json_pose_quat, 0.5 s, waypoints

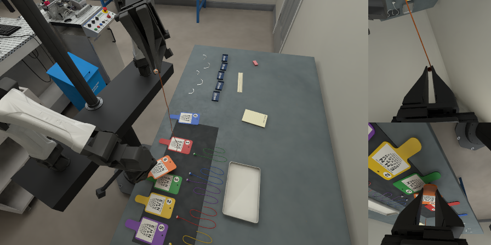R 387 -198 869, 20 33 -92, -89 45 -4, 25. L 446 -59 1268, 57 -80 -16, 81 52 26, 8. Camera 660 -314 1517, -30 49 -81, 89 45 -6
{"right": {"position": [0.387, -0.198, 0.869], "rotation": [0.177, -0.519, 0.831, 0.089], "gripper": 0.025}, "left": {"position": [0.446, -0.059, 1.268], "rotation": [0.609, 0.438, 0.625, -0.217], "gripper": 0.008}}

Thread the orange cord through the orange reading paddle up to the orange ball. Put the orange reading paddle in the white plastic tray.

{"right": {"position": [0.389, -0.194, 0.870], "rotation": [0.177, -0.522, 0.830, 0.086], "gripper": 0.015}, "left": {"position": [0.444, -0.058, 1.280], "rotation": [0.603, 0.440, 0.629, -0.216], "gripper": 0.000}}
